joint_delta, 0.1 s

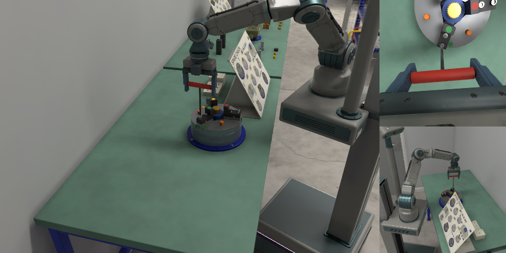R joints -91 46 -57 84 41 72 101, 372 481 1088, 0 1 -100, -95 -31 0, 95. Torso joints 595. Base. Camera -357 1366 1679, 56 -62 -55, -76 -65 -4

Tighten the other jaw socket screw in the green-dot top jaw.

R526475555502457481252490 T501
